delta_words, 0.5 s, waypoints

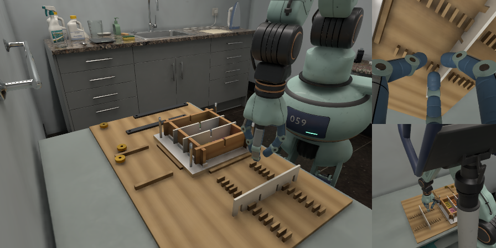R 174 330 487, 0 100 2, 54 2 -84, 21, tips 0 -19 147, 16 9 147, -16 9 147. Base. Camera 446, 0 46 89, 100 1 0

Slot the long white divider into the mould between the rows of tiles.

R right 25 down 23 near 44 cw 1 open 1t500499500i500500499m499501500 B500500500
